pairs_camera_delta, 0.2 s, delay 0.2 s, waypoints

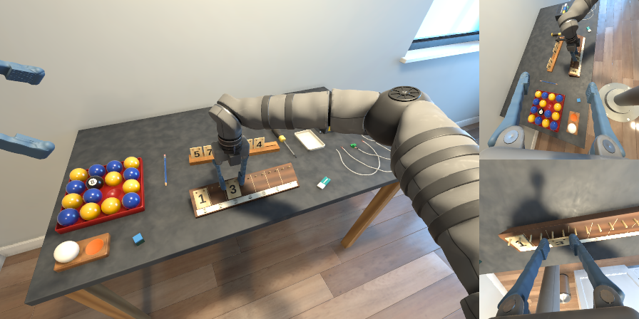R -25 72 686, 0 73 69, 94 -23 24, 44. L -305 -74 318, 49 9 87, 38 87 -30, 124. Camera 610, 0 -72 -70

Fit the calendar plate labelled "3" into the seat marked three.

R: position x=-1 y=+1 z=+5 rotation rx=+0.4 ry=-0.2 rz=-0.1 grip=-3 | L: position x=+0 y=+0 z=+0
